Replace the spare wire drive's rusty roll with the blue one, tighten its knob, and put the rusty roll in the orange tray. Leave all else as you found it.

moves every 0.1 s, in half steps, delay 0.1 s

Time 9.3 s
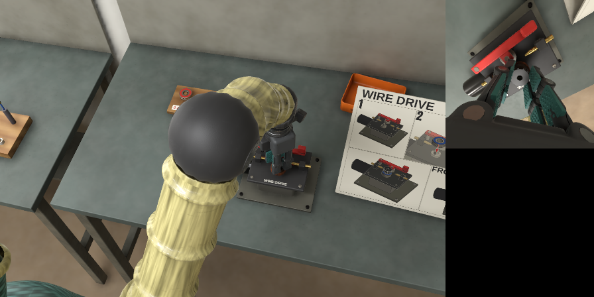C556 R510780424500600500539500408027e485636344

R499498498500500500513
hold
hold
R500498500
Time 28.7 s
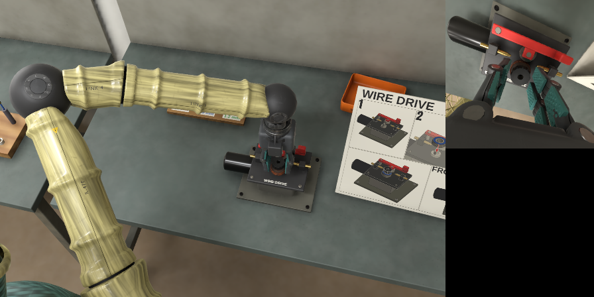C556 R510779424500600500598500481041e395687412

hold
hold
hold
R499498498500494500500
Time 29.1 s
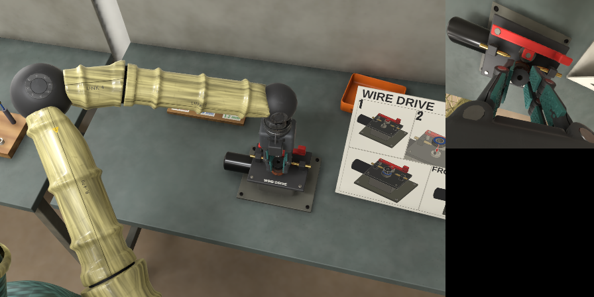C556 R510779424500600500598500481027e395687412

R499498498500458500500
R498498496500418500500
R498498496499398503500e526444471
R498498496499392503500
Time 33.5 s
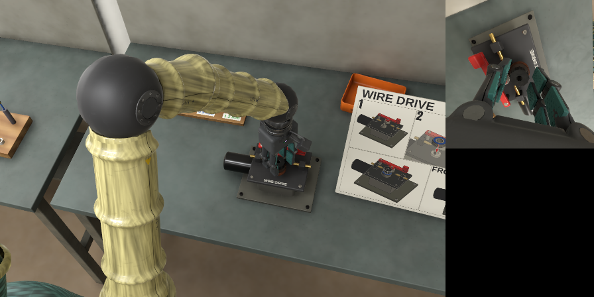C556 R510779424500600500414500448041e453635363

R500500500502604499500e415528560
R501500497499604498500
R497500499499606498500
R498500501500606500500
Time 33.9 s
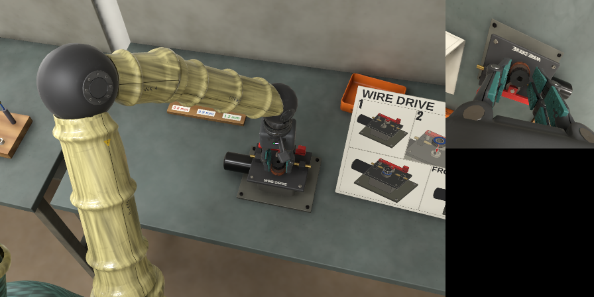C556 R510779424500600500404500527041e434642376

R500500500500606500500e427552557
R502500499500606500500
R500500500499606498500e433560556
R499500498499606498500
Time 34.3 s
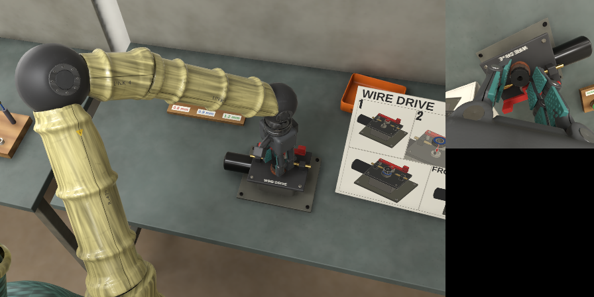C556 R510779424500600500454500589041e419652388

R497500499500606500500e445562549
R499500498500606500500
R500500500500606500500e458562543
R500500500501606497500
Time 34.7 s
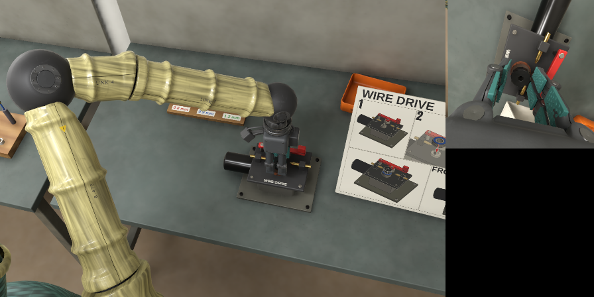C556 R510779424500600500533500595041e406666399

R499502498499606498500e466560537
R499500498500606500500
R502500499500606500500e475556533
R502500499500600500500
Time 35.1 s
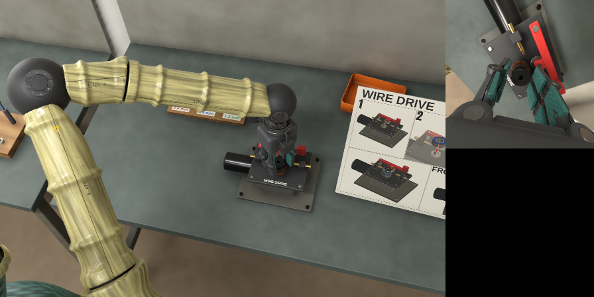C556 R510779424500600500591500541041e399678407

R498500501499592498500e492520510
R499500498499572498500e497498499
R501500497502536499500
R500500500
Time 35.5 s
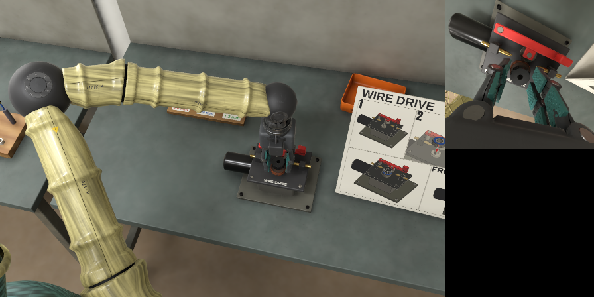C556 R510779423500600500598500482041e396684410

R498500501500500500500
hold
R499498498500500500460
hold
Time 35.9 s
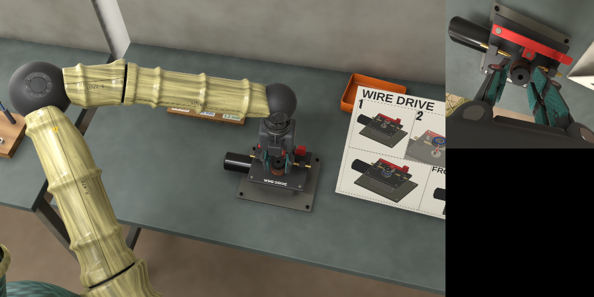C556 R510779424500600500598500481041e396684410

R500500500
hold
R500500500500478500500
R500500500500436500500e512468483
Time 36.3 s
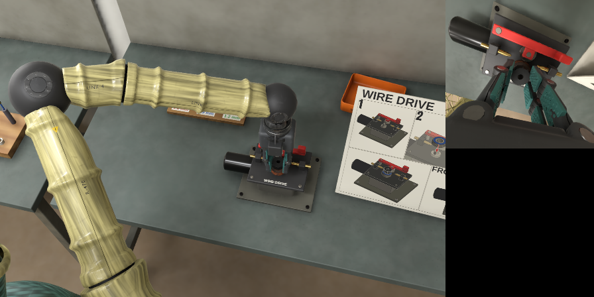C556 R510779424500600500598500483029e396684410

R500500500500406500500
R500500500498394501500e527446468
R498498501499392503500
R498498501501394502500e536440462
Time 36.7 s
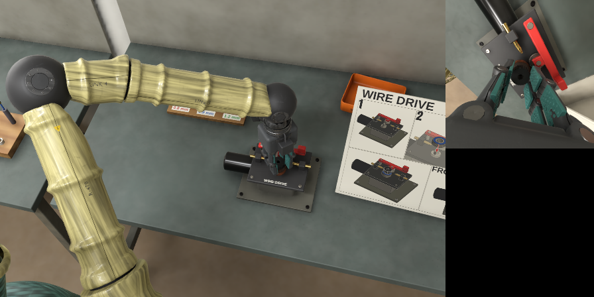C556 R510779424501600500586500551029e400675405

R498498501501394502500
R496498500499392503500e546438457
R496498500499392503500
R496498500499392503500e558438449
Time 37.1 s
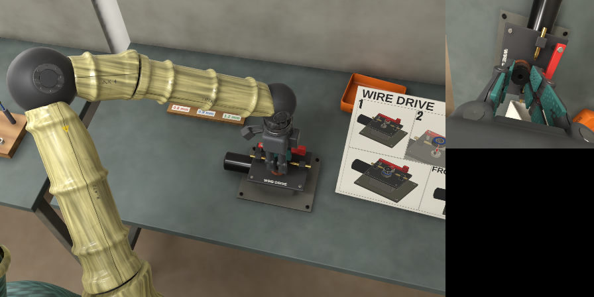C556 R510779424501600500522500597029e409662397

R495496498497392503500
R495496498497394503500
R495496498499394503500e572446441
R495496498499392503500
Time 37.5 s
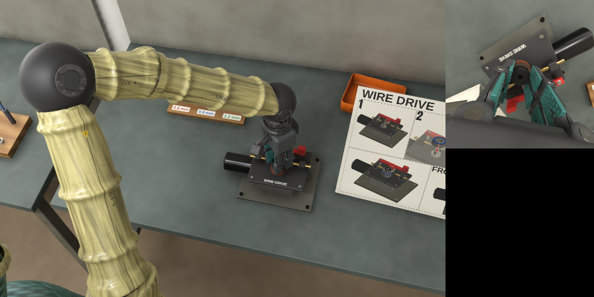C556 R510779424501600500445501583029e422649385

R497496497499392503500e580454440
R496494495499394503500
R496494495499394503500
R496494495499392503500
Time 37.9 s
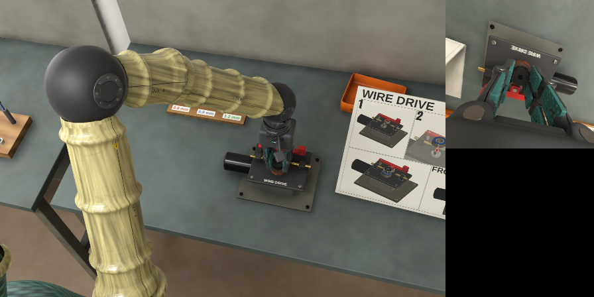C556 R510779424501600500401501517028e438639373

R498494496499392503500e588478438
R498494496499394503500
R498492496498394501500
R500492496499394503500
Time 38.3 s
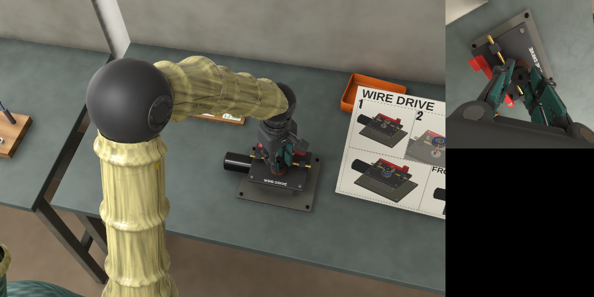C556 R510779424501600500420501440028e457635360

R500492496499394503500
R501496497500394500500e592506445
R499500498500394500500e575510457
R499500498498396501500e544508476
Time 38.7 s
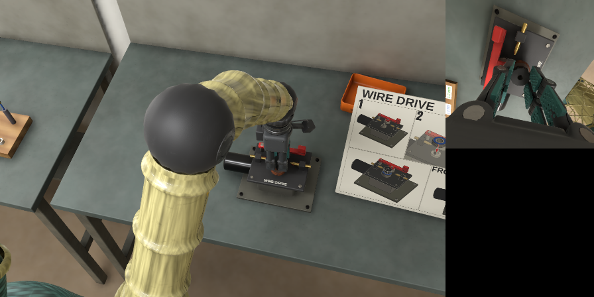C556 R510778424500600500489500401028e477634347

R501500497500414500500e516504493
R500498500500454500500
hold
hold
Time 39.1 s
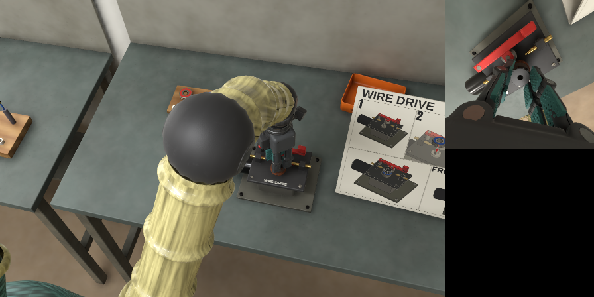C556 R510778424500600500539500408028e484635344

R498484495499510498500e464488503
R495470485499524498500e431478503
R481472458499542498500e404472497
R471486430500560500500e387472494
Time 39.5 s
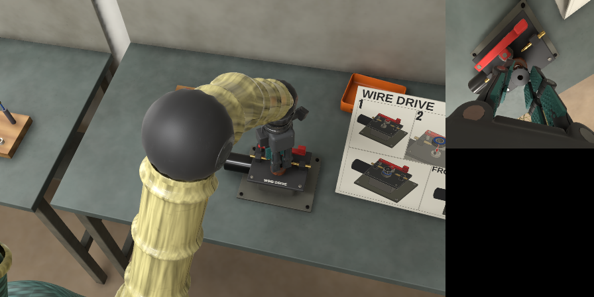C556 R509774421500600500527500404029e477633344

R467506412500572500500e391478492
R466524410500578500500e393488511
R468550420498578501500e410502543
R475572439498574501500e450514564
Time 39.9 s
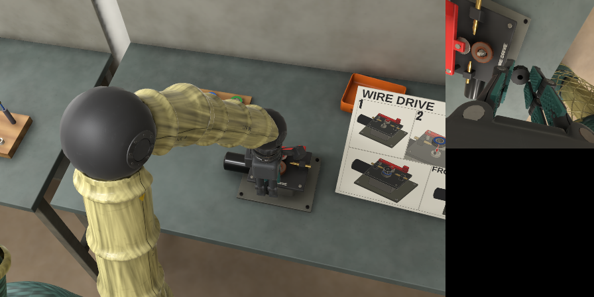C556 R502777403500600501472501404028e453628343

R485588463498562501500
R495588480500548500500
R498572490500526500500
R498548496
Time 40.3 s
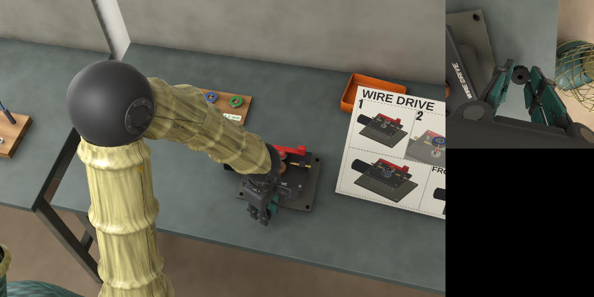C556 R499796396500600500435500424028e451633358

R497528499
R498516501
hold
hold
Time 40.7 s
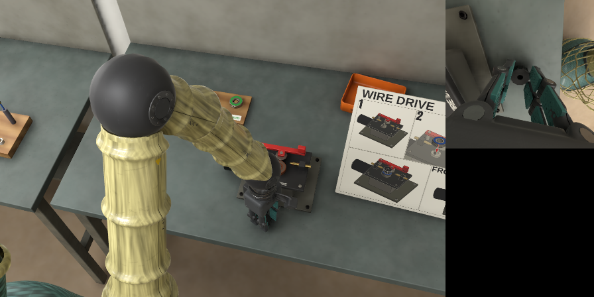C556 R499801395500600500434500425028e457636363

R500500500
hold
hold
hold
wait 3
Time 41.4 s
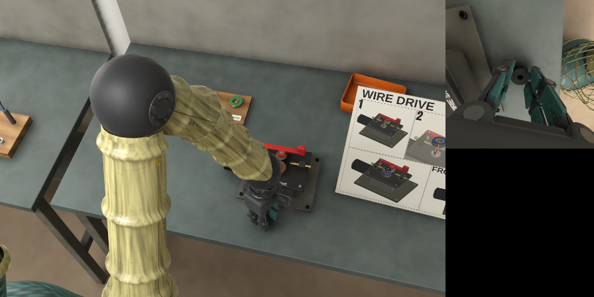C556 R499801396500600500434500425028e458636363

hold
R500500500500500500522
hold
hold
hold
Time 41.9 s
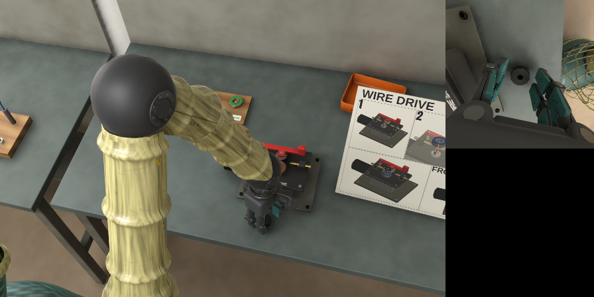C556 R499801396499600500434500425051e458636363

hold
R497486499
R497468499
R499444503499512498500
R501424508499528498500
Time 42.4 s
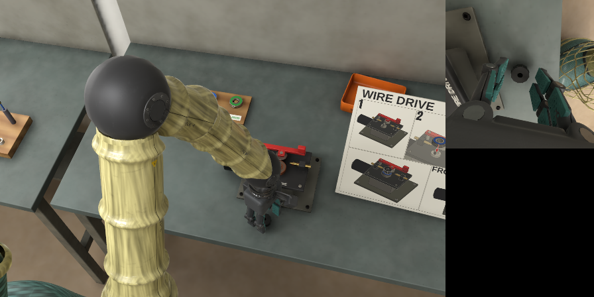C556 R499798396499600500434500425050e455634361

R509418525500546500500e401494490
R518426545500564500500e401512523
R525446565500576500500e415530560
R530470581500580500500e436546586
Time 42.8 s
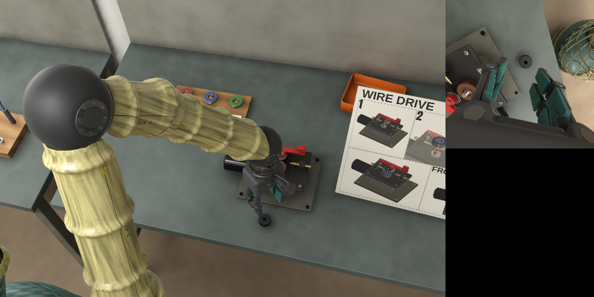C556 R501781401500600500413500451050e434633359

R532492580500578500500e456556597
R529510570500574500500e469558593
R520524548500558500500e486548576
R509538525502540499500e500536553
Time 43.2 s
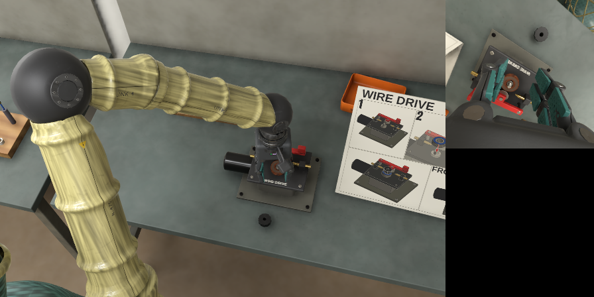C556 R507778417500600500400500508050e423644378

R503538507502522499500
R503526501
R500512500
R499504498
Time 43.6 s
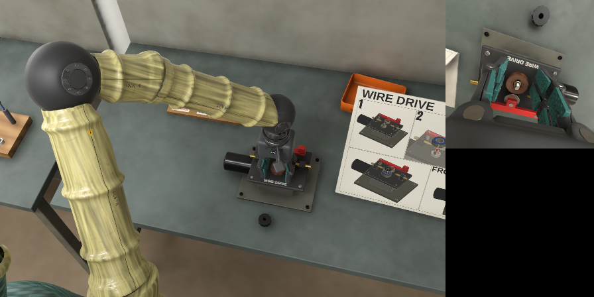C556 R509785421500600500404500527050e424650387

R499500498500500500500
hold
R500500500500500500460
R498500501500500500460
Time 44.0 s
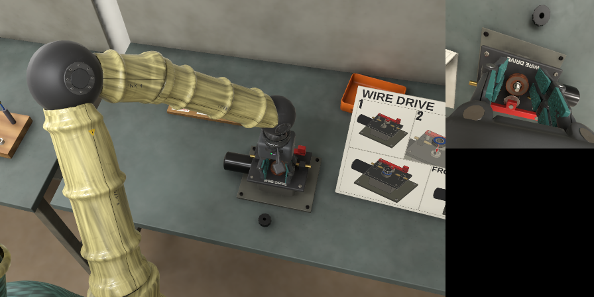C556 R509786420500600500404500527050e425650387

R498500501500500500460
R500500500500500500490
R500500500500500500490
R499490498500500500490
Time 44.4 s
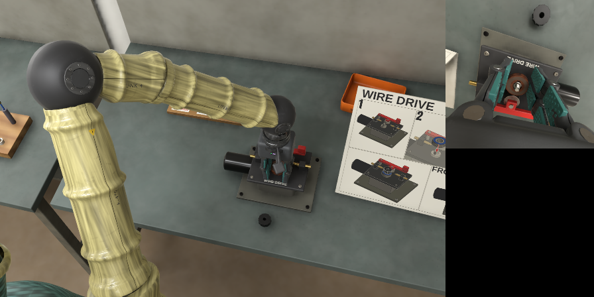C556 R509786421500600500404500527036e425650387

R499474498
R500460500
R499456503e476494485
R506454513500502500500e480500494
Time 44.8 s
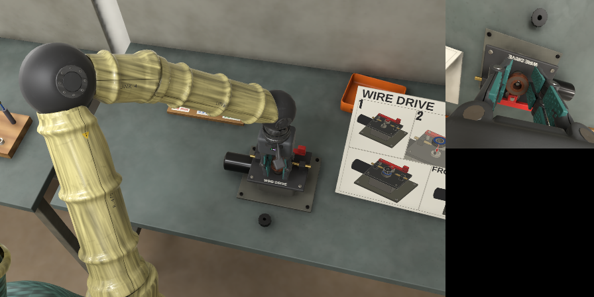C556 R509780420500600500404500527036e423648384

R516454530
R530466552500504500500
R543486575500504500500
R551502589500504500500e540536554
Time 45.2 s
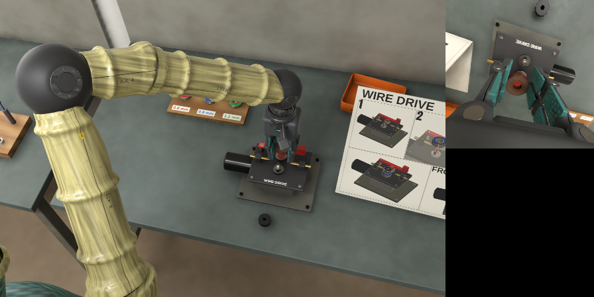C556 R514771429500600500404500529036e421649385

R553506592502504499500e542540558
R551502589502506499500e546540554
R551500589502506499500e548540548
R555504587502506499500e552544547
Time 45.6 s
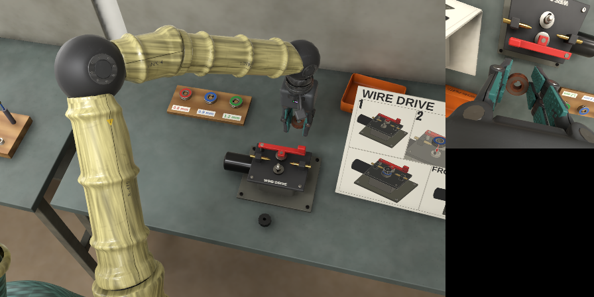C556 R525772449499600499406500533036e431658397

R559506587502506499500e556546547
R564504583502506499500e561548543
R568504577504506498500e566548540
R573504570504506498500e571550536
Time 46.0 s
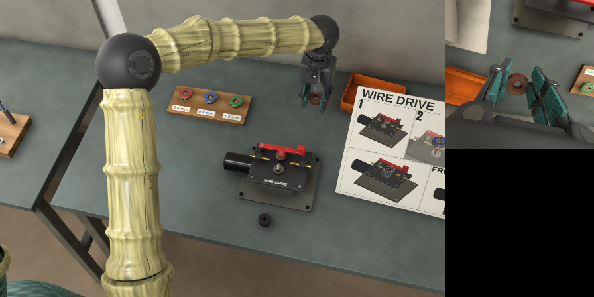C556 R539773468500600499407500537036e443668408

R581504562502506499500e578552533
R589506552502506499500e586552525
R597506540504506498500e590552519
R600512527504506498500e592554513
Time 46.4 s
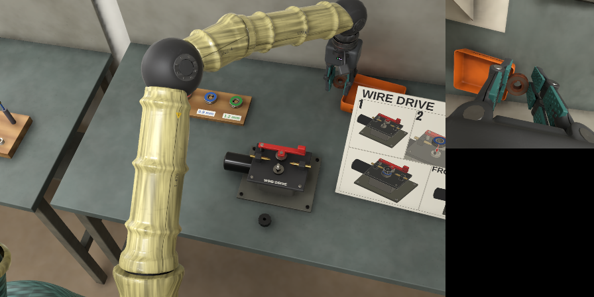C556 R557774481500600499409500541036e460680415

R597522520e593558511
R582540516502504499500e579560510
R562558511502504499500e561558510
R536558506502504499500e537544510
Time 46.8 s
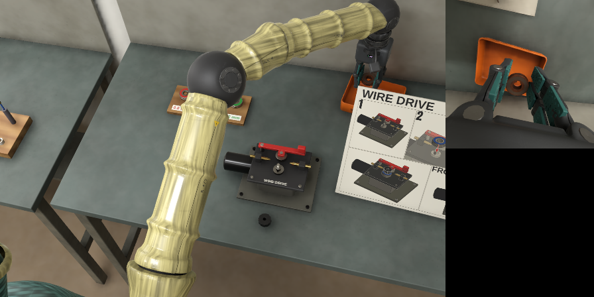C556 R577781485500600499410500544036e480694418

R513546501502504499500e517528508
R502524499e504512505
Re499504503
R497498499
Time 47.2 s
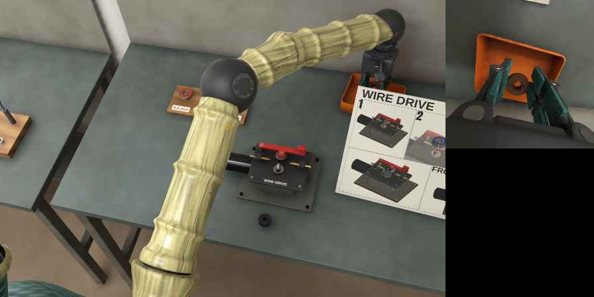C556 R580790486500600500411500546036e485701420

hold
hold
R501508502
R505522506
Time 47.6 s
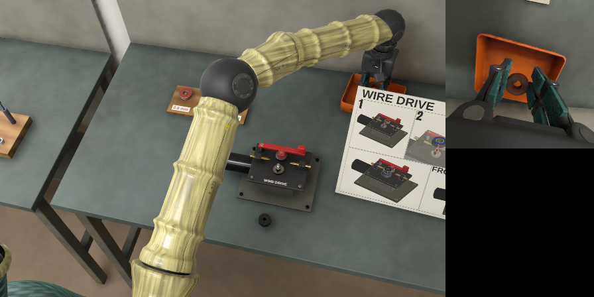C556 R580790486500600500411500546036e485701420

R507538506
R503548503
R499544498
R499530498502500499500
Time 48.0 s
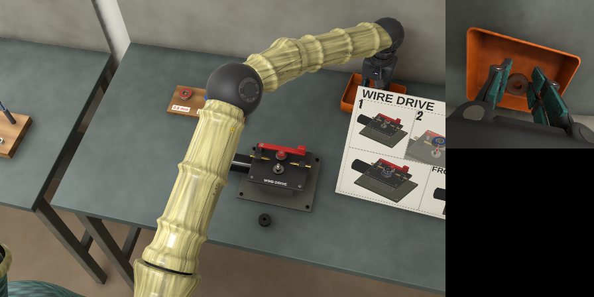C556 R582799487500600499411500546036e487706421

R497518499
R497510499
R497506499
hold
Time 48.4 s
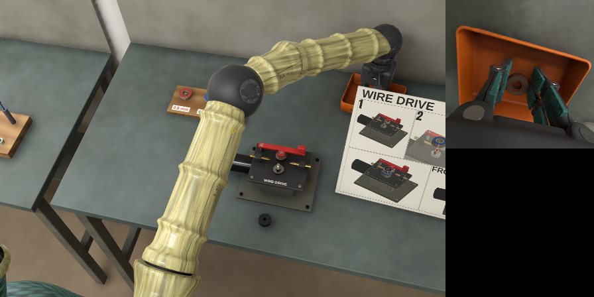C556 R581803487500600500411500546036e488708422

hold
R500500500500500500500
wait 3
R500498500
hold
hold
R497498499
R497498499500500500514
hold
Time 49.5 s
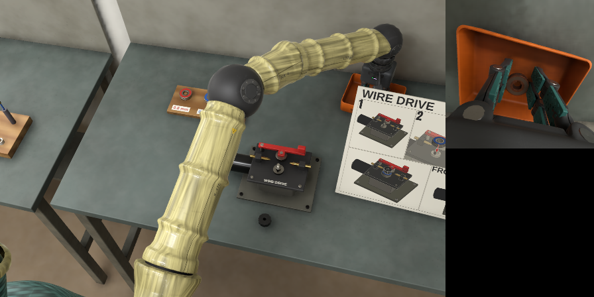C556 R582803487500600500411500546036e488708422

hold
hold
hold
R497484499
R497462499
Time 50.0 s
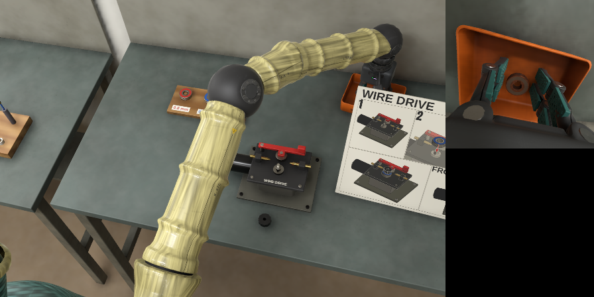C556 R582803487500600500411500546050e488708422

R491440500
R483428501
R458438504e459460497
R428456506500502500500e434458504
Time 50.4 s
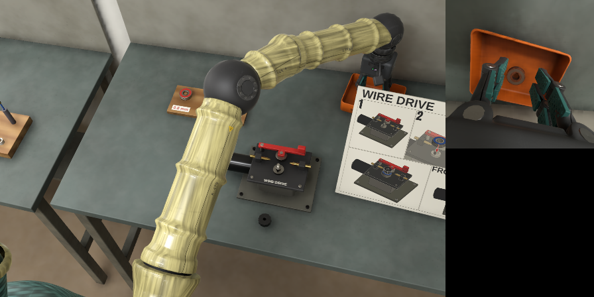C556 R580792487500600500411500546050e486701420

R404476510e419458506
R395488510e416464507
R394496508498502501500e413472506
R393498511e416474503
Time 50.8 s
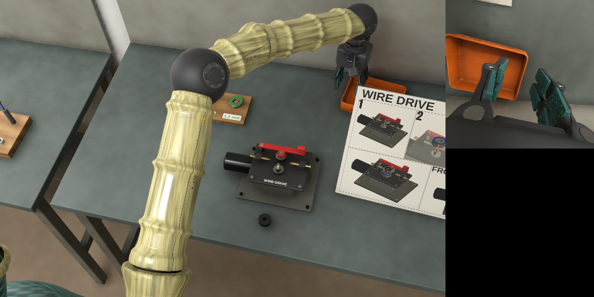C556 R561786489500600501412500547050e469692421

R393500511e417478500
R393498511e418480498
R393498511e419482495
R393498511498502501500e419486495
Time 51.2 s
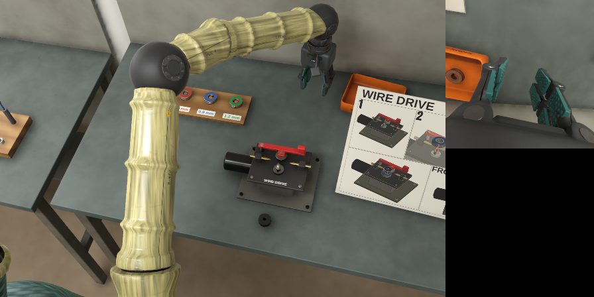C556 R538786492500600500412500548050e450687421

R392500509e420488492
R395498510e421488490
R395498510500502500500e423492489
R393498511e424494486
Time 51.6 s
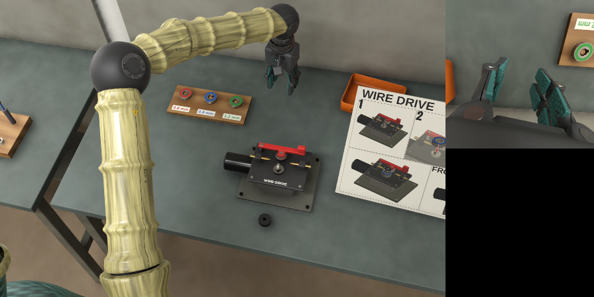C556 R515786494500600500412500548050e432684419

R392500509e425496485
R395498510e429498484
R395498510499502503500e431500483
R395498510e438496480
